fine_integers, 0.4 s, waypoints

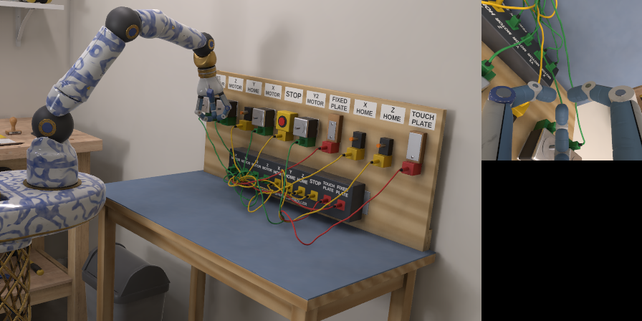R 598 -59 250, 25 -3 -97, -36 93 -12, 17, tips 0 -17 133, 15 8 132, -14 8 133. Base. Camera -691 -1588 582, 66 71 -23, 74 -67 7
59751,-5890,25002,-5528,28428,-1151,1728,0,-1654,13258,1476,819,13214,-1417,845,13261,0,0,0

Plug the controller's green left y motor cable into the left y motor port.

65820,-6552,23358,-5323,28448,-1228,1766,0,-1685,13270,1502,904,13261,-1482,829,13243,-13,2,3
